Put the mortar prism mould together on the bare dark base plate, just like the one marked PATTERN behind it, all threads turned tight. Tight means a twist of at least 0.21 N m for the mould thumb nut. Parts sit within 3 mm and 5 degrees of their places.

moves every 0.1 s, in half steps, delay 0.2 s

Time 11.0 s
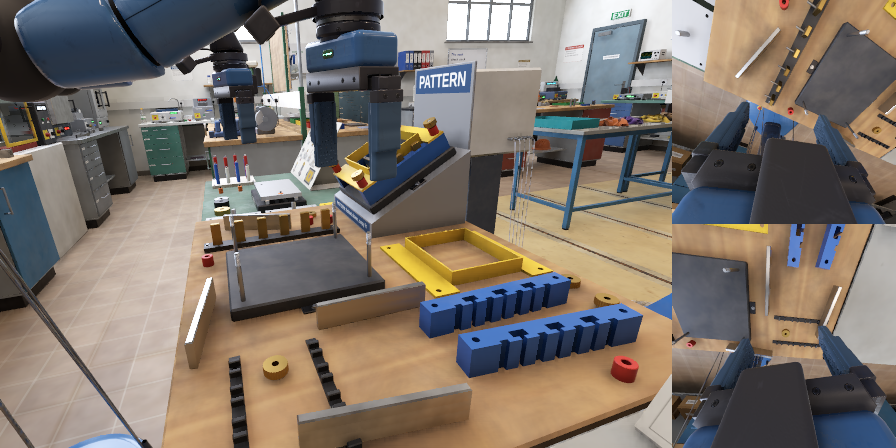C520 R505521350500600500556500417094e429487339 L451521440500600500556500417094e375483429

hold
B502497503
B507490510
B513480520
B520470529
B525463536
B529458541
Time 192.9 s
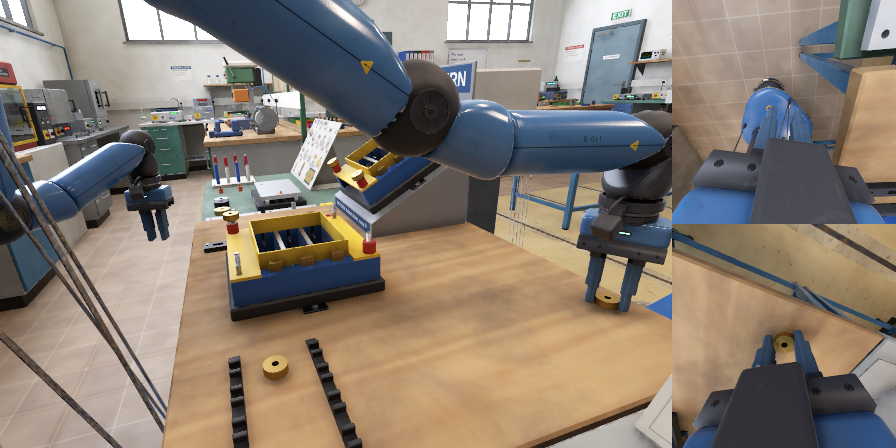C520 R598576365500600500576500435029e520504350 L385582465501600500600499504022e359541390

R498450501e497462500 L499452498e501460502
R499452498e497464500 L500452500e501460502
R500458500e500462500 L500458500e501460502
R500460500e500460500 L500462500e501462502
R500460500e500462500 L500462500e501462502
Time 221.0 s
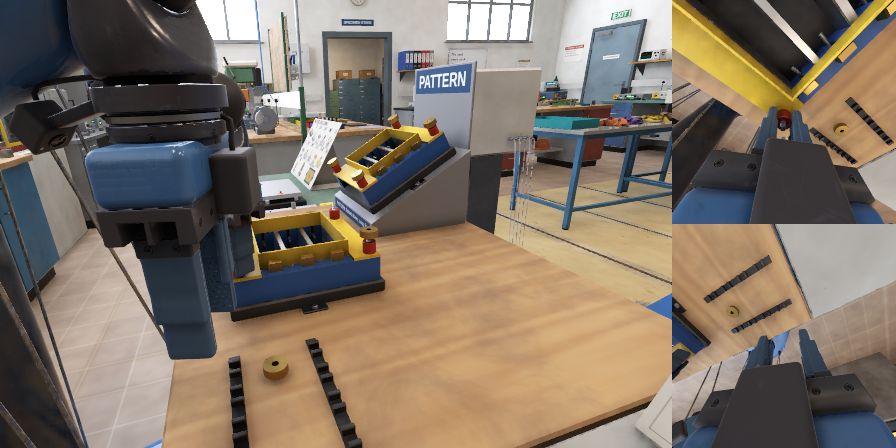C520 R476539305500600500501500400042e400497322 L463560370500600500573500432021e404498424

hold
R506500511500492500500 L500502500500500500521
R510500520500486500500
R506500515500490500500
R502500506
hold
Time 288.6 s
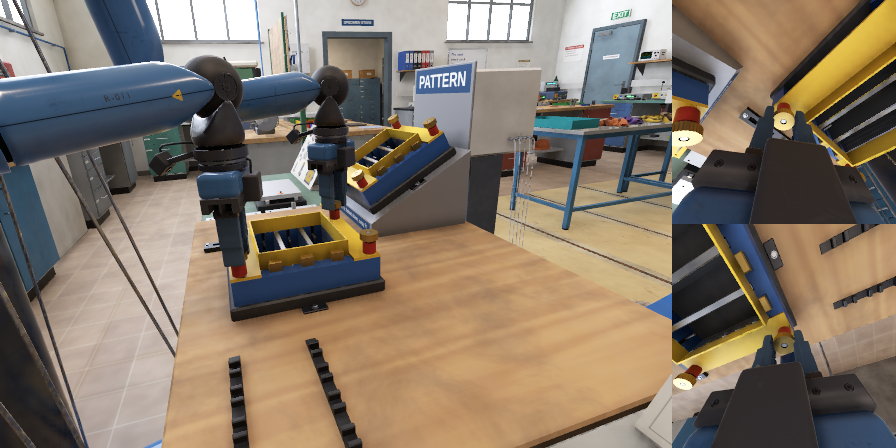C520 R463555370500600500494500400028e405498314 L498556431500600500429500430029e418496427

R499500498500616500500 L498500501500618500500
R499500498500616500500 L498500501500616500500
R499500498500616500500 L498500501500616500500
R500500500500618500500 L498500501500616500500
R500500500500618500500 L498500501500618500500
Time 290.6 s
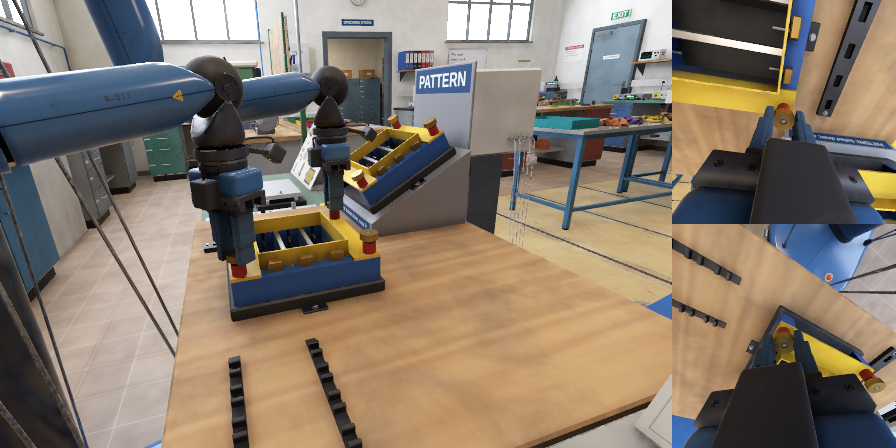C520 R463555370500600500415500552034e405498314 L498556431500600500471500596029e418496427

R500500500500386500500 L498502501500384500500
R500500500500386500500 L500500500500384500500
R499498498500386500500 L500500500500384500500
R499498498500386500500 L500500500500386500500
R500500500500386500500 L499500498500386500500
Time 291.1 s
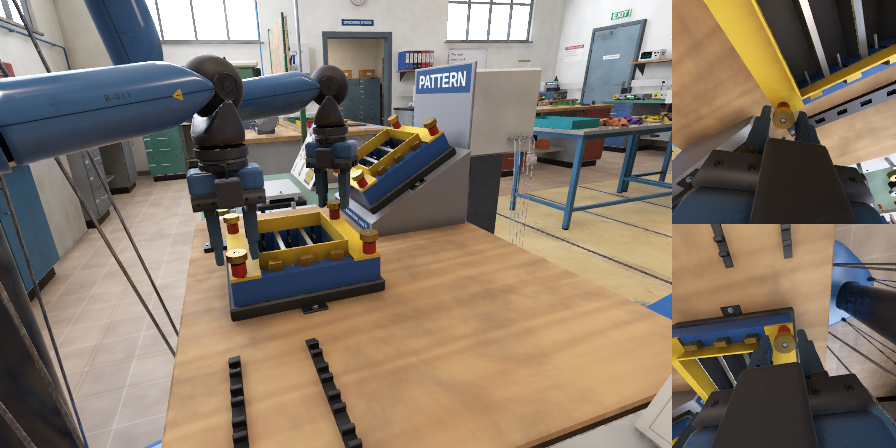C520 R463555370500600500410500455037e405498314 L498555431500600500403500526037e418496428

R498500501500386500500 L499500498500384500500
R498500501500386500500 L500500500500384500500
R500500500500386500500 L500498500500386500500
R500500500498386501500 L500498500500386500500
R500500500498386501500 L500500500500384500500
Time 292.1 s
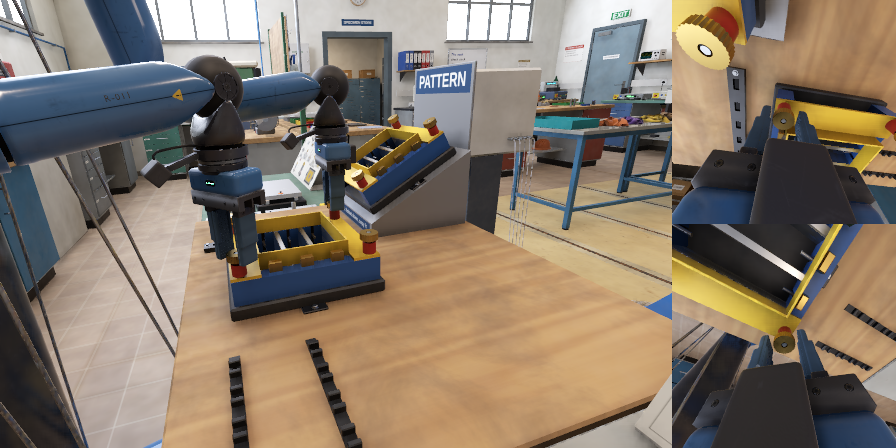C520 R463555370500600500589500454037e405498314 L498555431500600501538501408037e418496427

R500500500500386500500 L500500500499384498500
R500500500500386500500 L500500500499384498500
R499498498500386500500 L499500498500386500500
R499498498500394500500 L500498500500394500500
R500500500500434500500 L500500500500434500500
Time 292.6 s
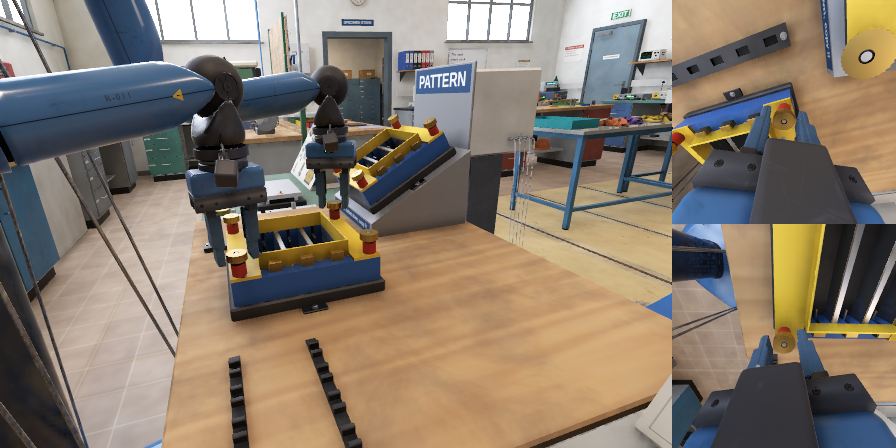C520 R463555370500600500581500558037e405498314 L498555431500600500600500493037e418496428

R500500500500478500500 L500500500500476500500
hold
hold
R500500500500502500463 L500500500500504500463
R500500500500512500500 L499500498500512500500
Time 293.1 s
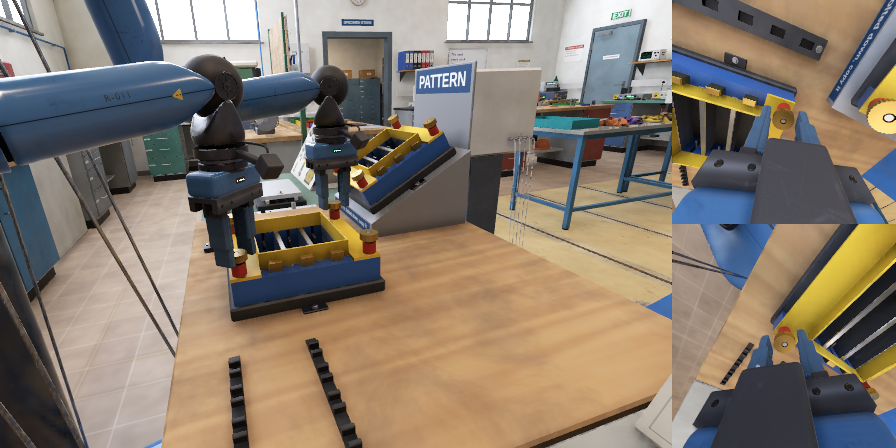C520 R463555370500600500542500591037e405498314 L498555431500600500590500544037e418496428

R500500500500546500500 L499498498500546500500
R500500500500582500500 L500498500500584500500
R500498500500598500500 L500500500500600500500
R500498500500596500500 L500500500500596500500
R500498500500572500500 L500500500500572500500
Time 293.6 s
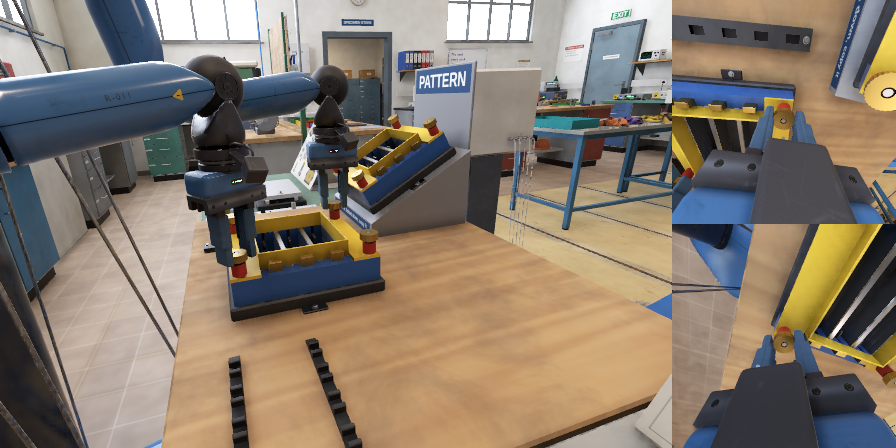C520 R463555370500600500570500571029e405498314 L498555431500600500599500510029e418496428

R500498500500546500500 L500500500500546500500
R500498500500536500500 L500500500500536500500
R500498500500534500500 L498498501500534500500
R500498500500532500500 L498498501500534500500
R500498500500536500500 L500498500500538500500
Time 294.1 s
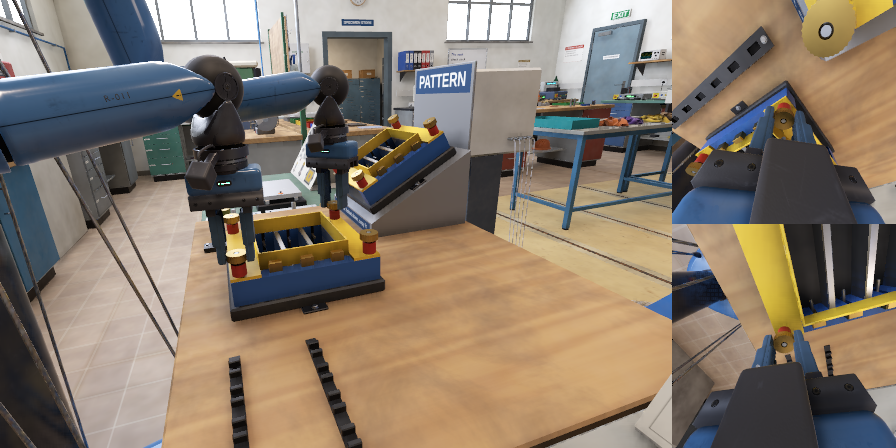C520 R463555370500600500599500516029e405498314 L498555431500600500586500450029e418496428

R500498500500562500500 L500498500500562500500
R500498500500582500500 L500498500500584500500
R500498500500570500500 L500498500500570500500
R500498500500546500500 L498498501500546500500
R500500500500476500500 L500500500500478500500
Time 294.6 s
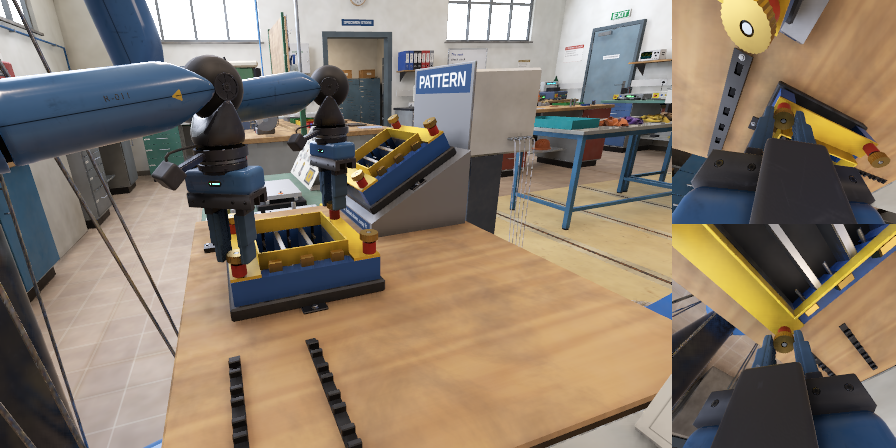C520 R463555370500600500594500465029e405498314 L498555431500600500549500413029e418496428

hold
R500500500500488500500
hold
hold
R500500500500544500500 L500500500500544500500
R500500500500588500500 L500500500500588500500
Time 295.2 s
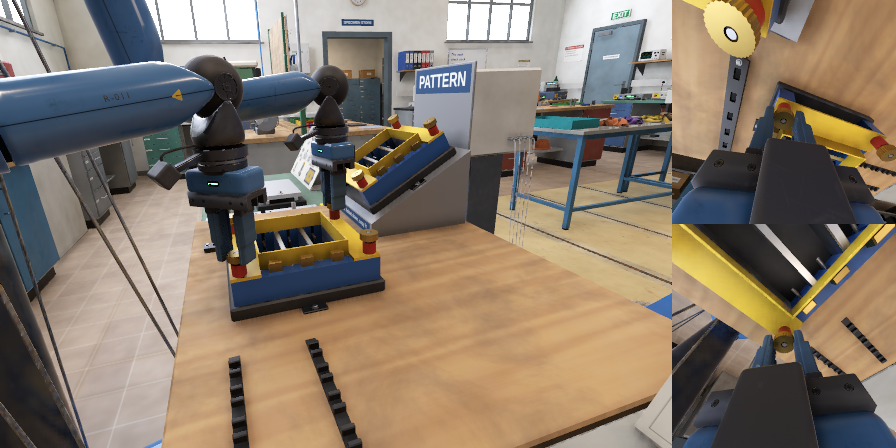C520 R463555370500600500593500464029e405498314 L498555431500600500547500412029e418496428

R500500500500602500500 L500500500500602500500
R500500500500602500500 L500500500500604500500
R500500500500604500500 L500500500500604500500
R500500500500604500500 L500500500500604500500
R500500500500604500500 L500500500500604500500
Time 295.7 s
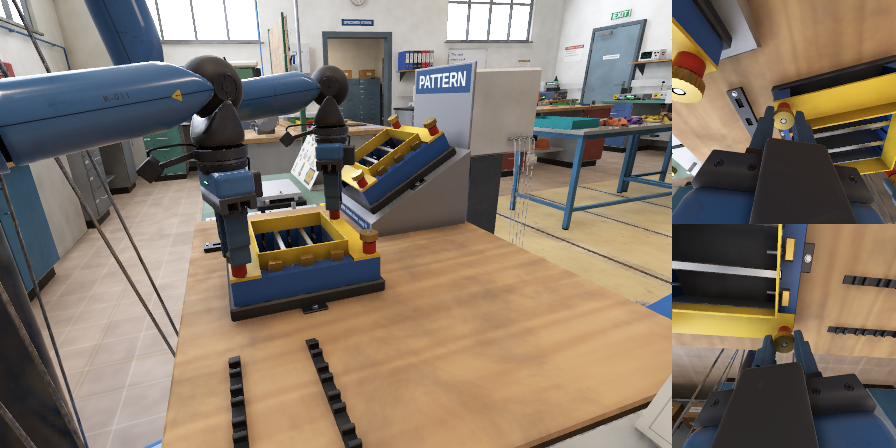C520 R462555370500600500545500411029e405498314 L498555431500600500476500403029e418496428

R500500500500598500500 L500498500500600500500
R500500500500482500500 L500500500500482500500
hold
hold
hold
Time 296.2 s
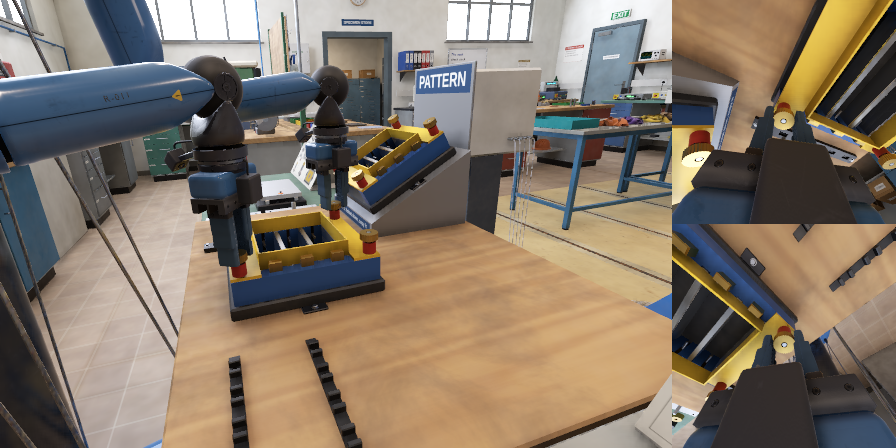C520 R463555370500600500485500401029e405498314 L498555431500600500423500436029e418496427

hold
L500500500500540500500
L500500500500578500500
L500500500500590500500
L500500500500588500500
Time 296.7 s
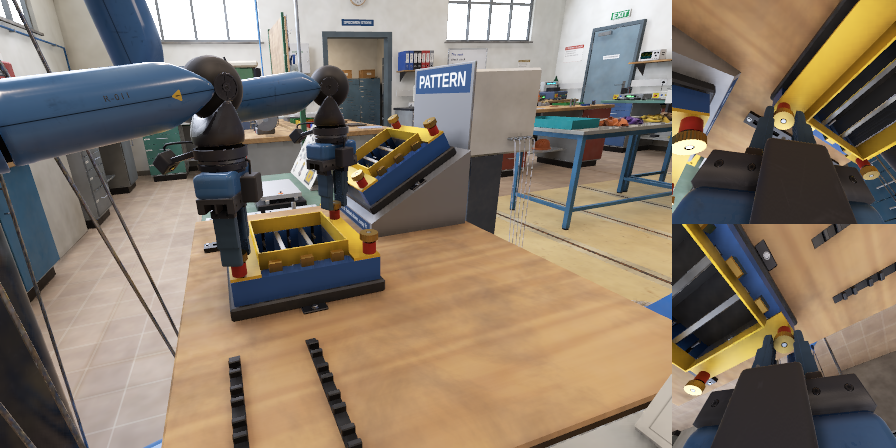C520 R463555370500600500495500400028e405498314 L498555431500600500422500437029e418496427

L500500500500566500500
R500500500500500500500 L500500500500492500500
L500500500500470500500
hold
hold
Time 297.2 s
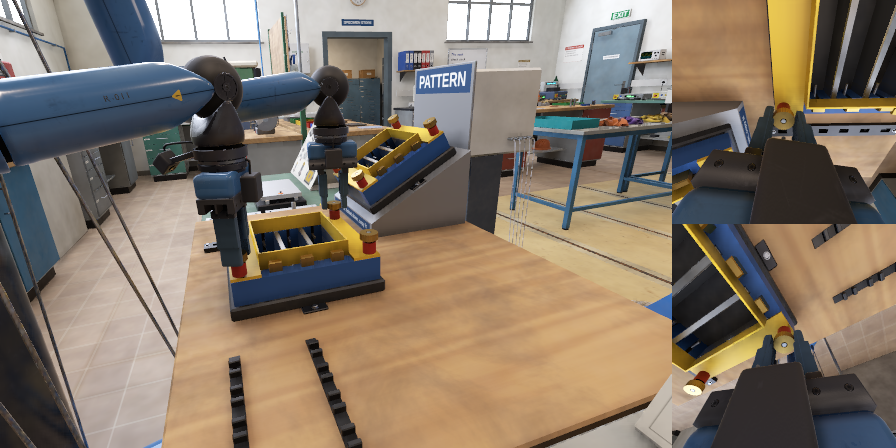C520 R463555370500600500495500400028e405498314 L498556431500600500401500484030e418496427

hold
R500500500500546500500 L500500500500544500500
R500500500500592500500 L500500500500590500500
R500500500500608500500 L500500500500608500500
R500500500500610500500 L500500500500608500500
R500500500500610500500 L500500500500610500500
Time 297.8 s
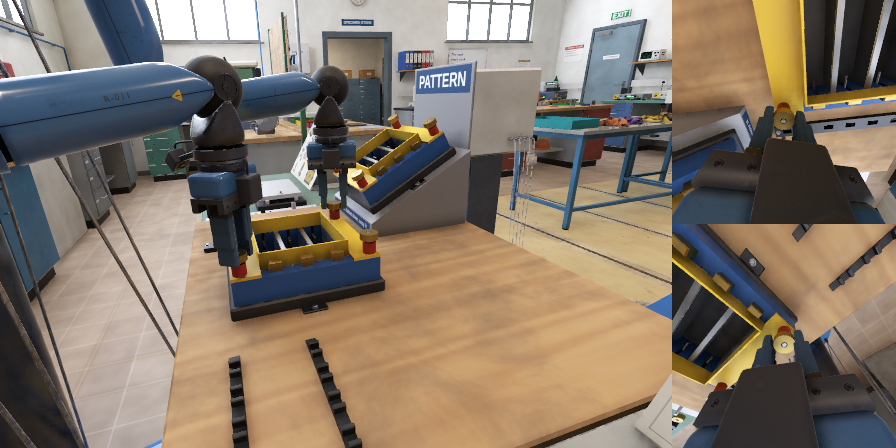C520 R463555370500600500462500407030e405498314 L498556431500600500401500513029e418496427

R500500500500602500500 L500500500500602500500
R500500500500564500500 L500498500500562500500
L500498500500524500500
R500500500500504500500
hold
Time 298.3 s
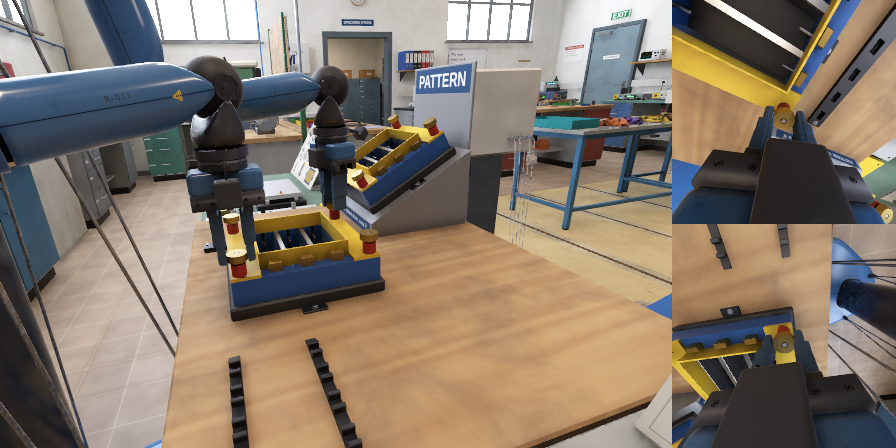C520 R463556370500600500404500471029e405498314 L498556431500600500446500584030e418496428

R500498500500502500511 L500498500500500500531
R500498500500500500500
hold
hold
hold
hold
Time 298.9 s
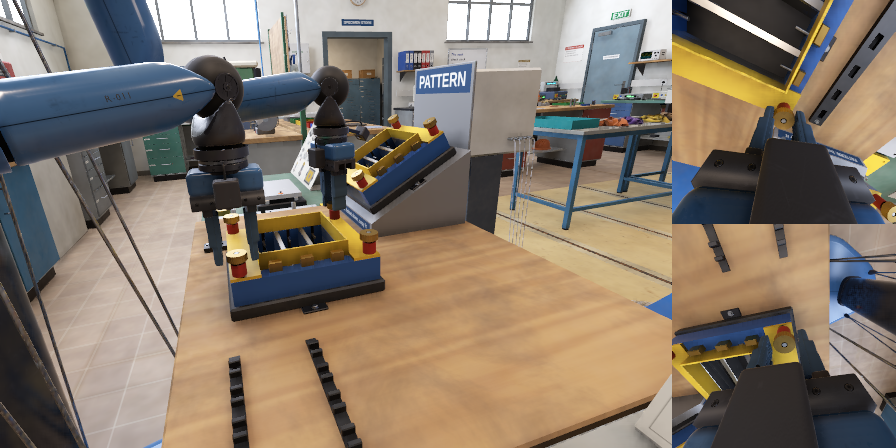C520 R463555370500600500404500472039e405498314 L498556431500600500448500585029e418496427

R500496500 L499496498
R500484500 L499484498
R500472493 L498468501500498500500
R506466461 L492440506500494500500
R515464422 L479418513500488500500
